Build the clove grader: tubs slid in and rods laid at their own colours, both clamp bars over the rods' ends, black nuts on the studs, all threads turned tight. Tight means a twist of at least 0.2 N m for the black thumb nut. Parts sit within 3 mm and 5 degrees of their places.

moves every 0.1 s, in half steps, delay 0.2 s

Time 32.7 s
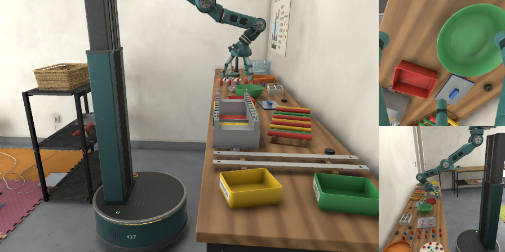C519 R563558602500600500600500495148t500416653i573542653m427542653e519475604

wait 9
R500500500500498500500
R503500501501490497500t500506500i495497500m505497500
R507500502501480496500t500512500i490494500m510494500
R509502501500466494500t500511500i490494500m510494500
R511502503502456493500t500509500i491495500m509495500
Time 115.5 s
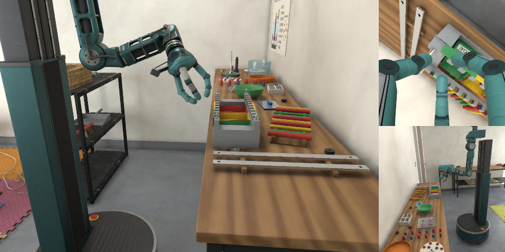C519 R508551458544582463525529592033t500475653i521512652m479512653e422524499

R503502497 B537498440
B541497431
B544497426
B547497425
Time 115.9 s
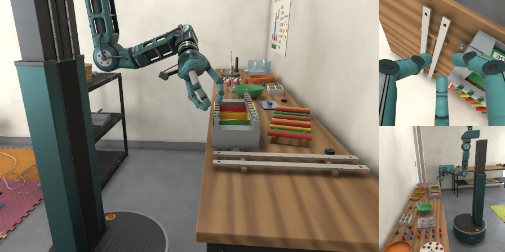C519 R515551435536582455542529586033t500475653i521512652m479512653e437524493

R501500497 B548497423
B548496421
B546496422
B544497428
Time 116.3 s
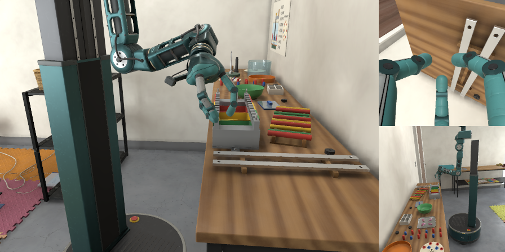C519 R517551409526582449559529576033t500475653i521512652m479512653e454524480

B541497435
B537497440
B531498448
R499500502 B525498460
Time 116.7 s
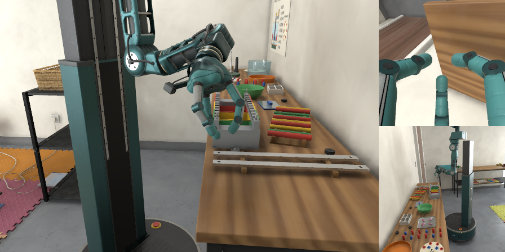C519 R512551381514582444574529560033t500475653i521512652m479512653e466524466

B519499470
R498498503 B512499481
B505499491
R501498503
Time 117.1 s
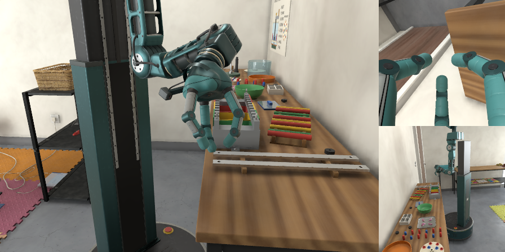C519 R510552372509582444579529554033t500475653i521512652m479512653e471524458

hold
hold
R500500500
hold
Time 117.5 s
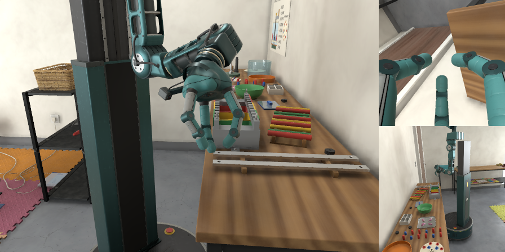C519 R510551372509582443579529554033t500475653i521512652m479512653e472524458

hold
hold
hold
R511502501491506495500 B500500500
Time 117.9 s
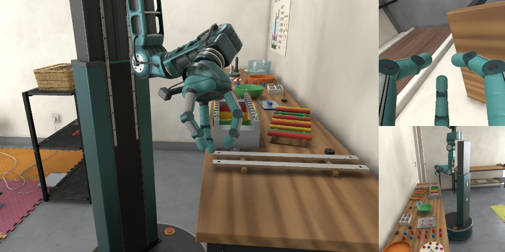C519 R509551372509582443579529554033t500475653i521512652m479512653e471524458

R522504501484514488500
R537508503477522480500
R550510505472530473500
R555510508470532464500
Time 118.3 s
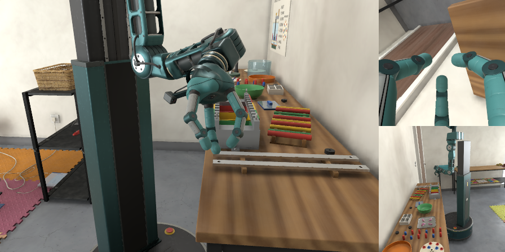C519 R514552372510575434586527543033t500475653i521512652m479512653e472524458

R555508508473530459500
R556508511475528454500
R555510513480526450500
R558510515488524447500
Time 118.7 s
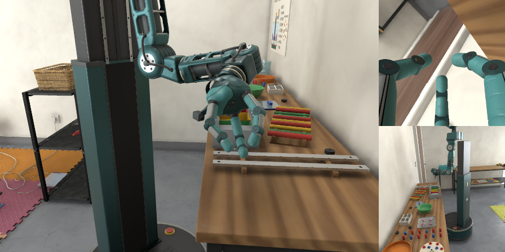C519 R526553374512556418598506518033t500475653i521512652m479512653e478524456

R559508517497522445500
R563508522511520449500
R568508527523518451500
R567506531535516455500
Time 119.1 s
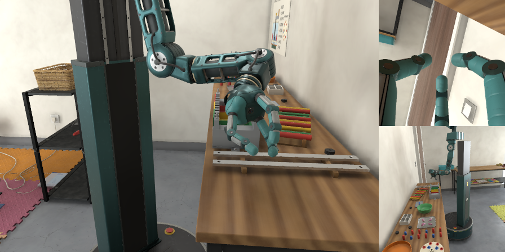C519 R541556379518549415593464499033t500475653i521512652m479512653e485522454

R565506535540514458500
R562506540543514460500
R559508545543514460500
R558506549543514460500
